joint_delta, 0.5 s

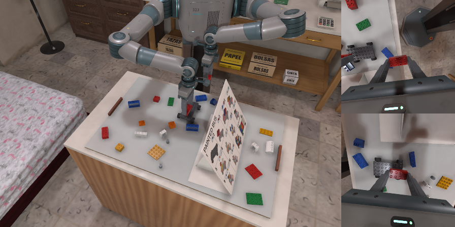R joints 91 30 -97 104 -91 84 11, 587 -113 959, 0 0 -100, 90 -45 0, 62. L joints 106 14 -106 130 -86 71 0, 389 5 993, 0 0 -100, -92 40 0, 62. Torso joints 737. Base. Camera 1431 -173 1876, -66 -2 -75, -1 100 -2

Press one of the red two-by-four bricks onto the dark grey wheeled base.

R481482495499485487495490 L500500500501501500500490 B500500500
